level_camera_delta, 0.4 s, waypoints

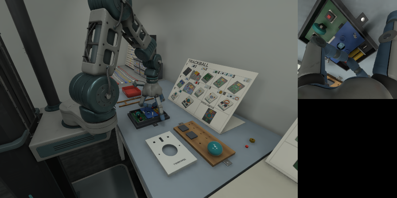R 10 381 641, -1 100 0, 89 1 45, 2, tips 0 -10 128, 116 0 145, 0 11 127, -110 0 149. Base. Camera 1224, -1 45 90, 100 2 0

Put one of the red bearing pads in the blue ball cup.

R500506500500500499498t500501499i500500500m500498498r500500500 B500500500
